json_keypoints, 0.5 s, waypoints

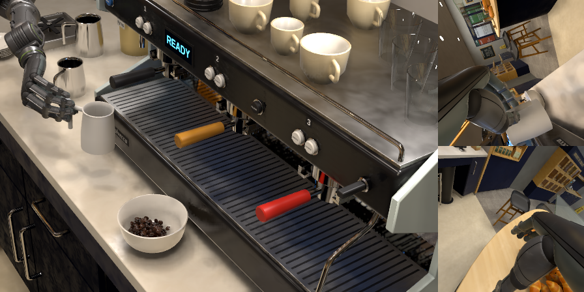R 568 -451 389, 0 0 -100, 100 0 0, 114, tips 18 -13 147, 25 124 148, 5 125 149, -15 125 145, -33 123 122. L 553 485 154, 85 40 -35, -42 91 1, 6, tips 18 -43 148, 25 -67 149, 4 -66 149, -15 -61 145, -32 -63 130. Camera 1886 -228 1041, -62 56 -55, 65 76 4
{"right": {"points": [568.5, -451.0, 509.2, 501.1, -451.0, 389.5, 635.3, -451.0, 389.0], "thumb": [17.7, -12.6, 147.0], "index": [25.1, 124.1, 148.4], "middle": [4.7, 124.6, 149.1], "ring": [-14.9, 125.1, 144.7], "little": [-33.4, 122.9, 122.4]}, "left": {"points": [451.0, 436.9, 196.4, 547.2, 496.3, 154.5, 558.1, 473.2, 154.3], "thumb": [18.3, -42.8, 147.8], "index": [25.4, -66.8, 149.3], "middle": [4.4, -65.5, 149.5], "ring": [-15.0, -60.6, 144.9], "little": [-32.4, -63.4, 130.1]}}

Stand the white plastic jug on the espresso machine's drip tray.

{"right": {"points": [568.1, -451.0, 509.4, 500.7, -451.1, 389.6, 634.9, -451.1, 389.2]}, "left": {"points": [446.2, 437.3, 253.7, 525.7, 517.7, 212.4, 538.6, 502.5, 212.4], "thumb": [19.1, -57.2, 143.3], "index": [24.7, -58.2, 146.3], "middle": [4.9, -59.0, 146.1], "ring": [-15.0, -61.4, 144.9], "little": [-32.3, -63.3, 130.1]}}
